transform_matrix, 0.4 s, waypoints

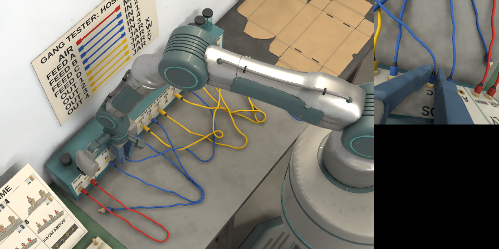R 602 257 52, -1 7 -100, 0 100 7, 12. Camera -47 660 1502, 34 -37 -87, -77 -64 -3
matrix: -1.000 0.003 -0.005 0.602 0.003 0.997 0.073 0.257 0.006 0.073 -0.997 0.052; gripper: 0.012

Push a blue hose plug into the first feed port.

matrix: -1.000 0.002 -0.006 0.602 0.001 0.997 0.075 0.258 0.006 0.075 -0.997 0.052; gripper: 0.025
